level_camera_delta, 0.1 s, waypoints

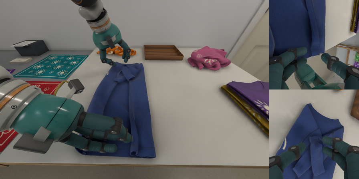R -66 181 385, 19 90 40, 88 -34 34, 33, tips 0 -25 146, 12 24 147, -12 24 147. L -35 206 77, 72 69 0, 69 -72 -8, 28, tips 0 23 145, 12 -22 147, -12 -22 147. Base. Head 0 42. Camera 1050, 0 67 74, 100 0 0

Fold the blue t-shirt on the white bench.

R505485490495513510501t500501500i500499500m500500500 L480495500492488510502t500501500i500500500m500499500 B500500500 E499500
